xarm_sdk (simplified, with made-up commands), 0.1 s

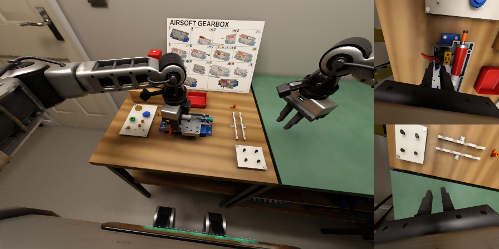R 420 -280 102, 0 0 -100, 91 42 0, 22. L 405 75 61, 0 0 -100, 99 -16 0, 17. Base. Head 6 52. Camera 115 8 439, 61 6 -79, 11 -99 0
right.set_servo_cartesian([420.4, -279.9, 101.8, 180.0, 0.0, 114.5])
right.set_gripper_position(171)
left.set_servo_cartesian([405.0, 74.5, 61.2, 180.0, -0.1, 80.9])
left.set_gripper_position(130)
base.move(0.0, 0.0, 0.0)
head.move(6.0, 52.0)

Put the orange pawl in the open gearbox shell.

right.set_servo_cartesian([433.0, -270.0, 96.8, 180.0, 0.0, 114.6])
right.set_gripper_position(194)
left.set_servo_cartesian([405.4, 76.1, 75.7, 180.0, -0.1, 80.4])
left.set_gripper_position(192)
